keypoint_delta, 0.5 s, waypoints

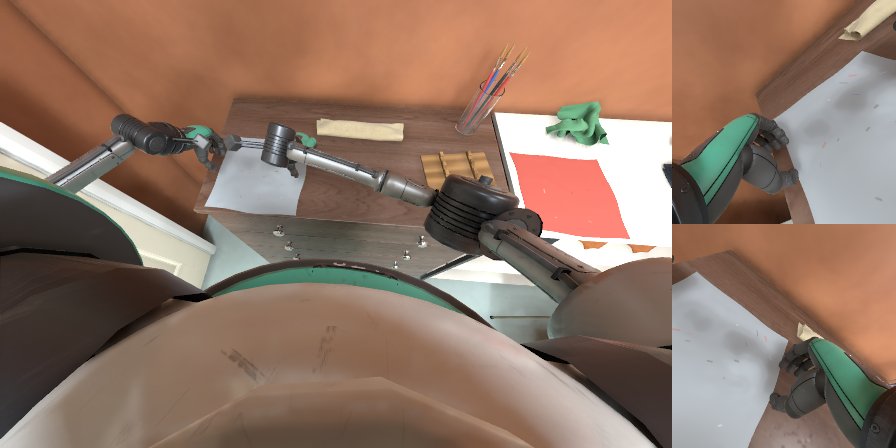R -110 515 389, -1 100 -1, 11 1 99, 40, tips 15 19 124, 21 74 125, 4 74 125, -12 74 121, -28 77 109. L -342 520 416, 0 100 -1, -12 -1 -99, 40, tips 15 -19 124, 21 -74 125, 4 -75 125, -12 -75 121, -28 -77 109. Base. Head 9 66. Camera 720, 0 92 38, 100 0 0

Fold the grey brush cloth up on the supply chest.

R498535502t500500500i500500500m500500500r500500500l500500500 L501532499500499495501499504t500500500i500500500m500500500r500500500l500500500 B500500500 E499500
